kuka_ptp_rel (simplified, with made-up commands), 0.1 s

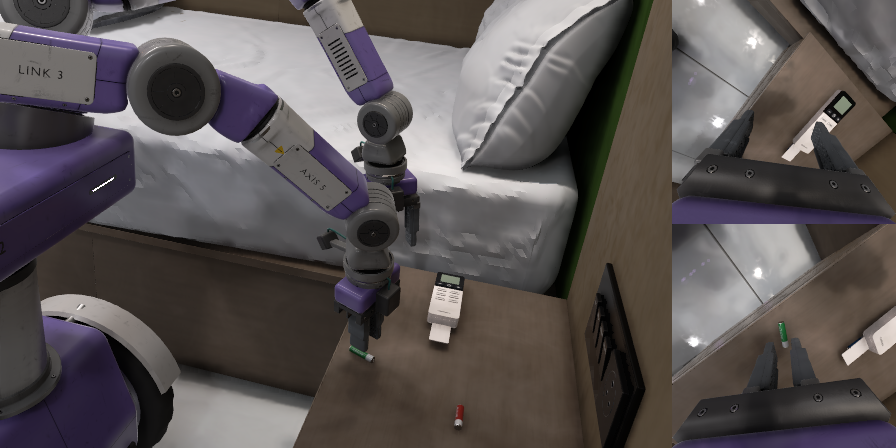R joints -33 100 -23 42 23 43 41, 524 175 51, 3 22 -98, 39 89 21, 22. L joints 28 56 5 85 -50 31 -45, 512 365 116, 12 8 -99, 86 49 14, 81. Torso joints 7. Camera 634 -641 626, -19 88 -43, 96 25 9

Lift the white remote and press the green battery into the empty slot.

L: PTP_REL {A1 -0.09, A2 4.06, A3 2.33, A4 -6.80, A5 -0.25, A6 2.59, A7 -6.69}
L: GRIP(78.0)
